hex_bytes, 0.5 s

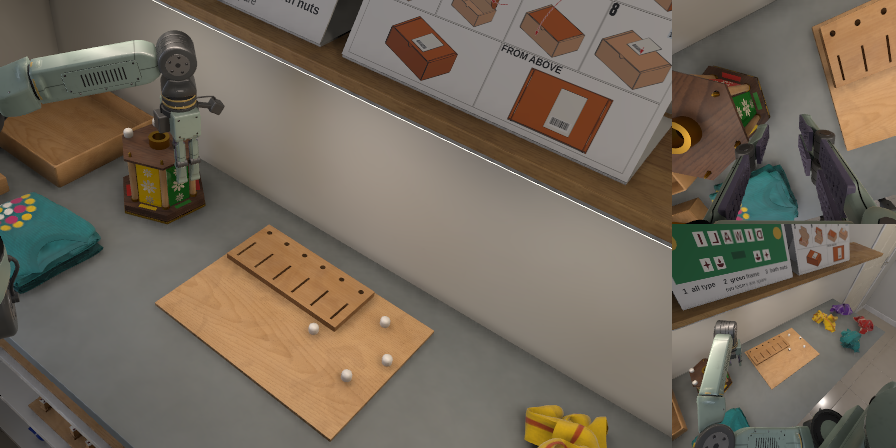R -228 849 1118, 0 100 1, 49 1 -87, 36. Base. Camera 1025, 6 66 75, 100 -9 0

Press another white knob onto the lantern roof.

9C6DB99BD809801783B31800800800
